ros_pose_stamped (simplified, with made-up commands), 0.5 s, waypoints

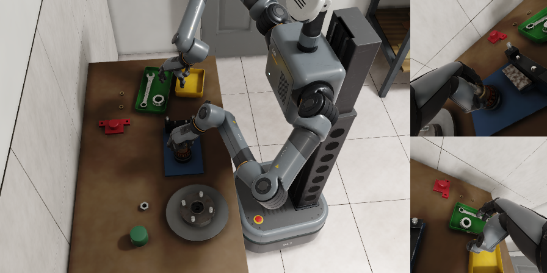R 471 -236 162, -1 -1 -100, 79 -62 0, 66, tips 17 6 124, 27 88 124, 6 88 125, -13 40 66. L 488 26 80, -1 0 -100, -99 15 1, 32, tips 17 -22 123, 26 -71 124, 6 -70 124, -13 -40 63. Base. Camera 638 984 1426, -15 -58 -80, -97 23 1
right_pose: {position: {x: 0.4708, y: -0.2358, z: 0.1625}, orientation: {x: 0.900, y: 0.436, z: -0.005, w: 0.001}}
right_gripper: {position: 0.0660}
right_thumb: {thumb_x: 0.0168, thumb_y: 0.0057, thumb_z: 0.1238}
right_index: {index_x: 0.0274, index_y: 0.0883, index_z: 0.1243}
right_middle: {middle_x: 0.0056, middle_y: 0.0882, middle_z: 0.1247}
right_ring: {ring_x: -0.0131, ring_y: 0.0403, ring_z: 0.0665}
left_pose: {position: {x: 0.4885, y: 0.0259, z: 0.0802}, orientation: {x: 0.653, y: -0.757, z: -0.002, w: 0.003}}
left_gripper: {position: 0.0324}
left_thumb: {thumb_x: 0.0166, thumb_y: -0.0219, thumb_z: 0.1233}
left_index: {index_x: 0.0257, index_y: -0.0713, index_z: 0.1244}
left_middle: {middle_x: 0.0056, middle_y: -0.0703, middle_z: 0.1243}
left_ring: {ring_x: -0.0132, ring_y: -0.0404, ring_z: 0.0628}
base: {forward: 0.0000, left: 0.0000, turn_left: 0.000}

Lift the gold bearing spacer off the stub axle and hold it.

right_pose: {position: {x: 0.4708, y: -0.2357, z: 0.1625}, orientation: {x: 0.900, y: 0.435, z: -0.005, w: 0.001}}
right_gripper: {position: 0.0659}
right_thumb: {thumb_x: 0.0168, thumb_y: 0.0061, thumb_z: 0.1234}
right_index: {index_x: 0.0269, index_y: 0.0884, index_z: 0.1242}
right_middle: {middle_x: 0.0056, middle_y: 0.0879, middle_z: 0.1245}
right_ring: {ring_x: -0.0132, ring_y: 0.0402, ring_z: 0.0666}
left_pose: {position: {x: 0.4896, y: 0.0265, z: 0.1325}, orientation: {x: 0.653, y: -0.757, z: -0.001, w: 0.003}}
left_gripper: {position: 0.0172}
left_thumb: {thumb_x: 0.0187, thumb_y: -0.0450, thumb_z: 0.1168}
left_index: {index_x: 0.0247, index_y: -0.0598, index_z: 0.1214}
left_middle: {middle_x: 0.0056, middle_y: -0.0594, middle_z: 0.1204}
left_ring: {ring_x: -0.0132, ring_y: -0.0410, ring_z: 0.0585}
